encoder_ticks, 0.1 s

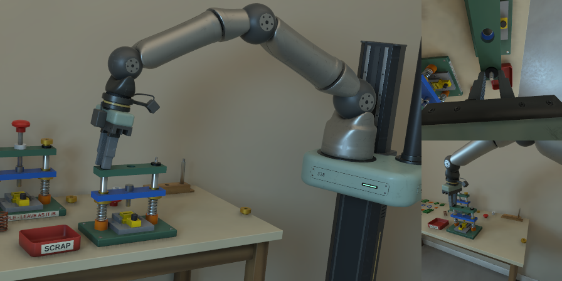R joints 29 56 9 58 -8 56 0, 693 -297 975, 16 -6 -99, 35 94 0, 22. Torso joints 579. Base. Camera 1640 654 1304, -80 -56 -19, -59 80 9
2378,2691,2152,2710,1954,2686,2049,22,579,0,0,2048

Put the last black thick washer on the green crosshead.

2378,2692,2152,2710,1954,2686,2048,0,579,0,0,2048
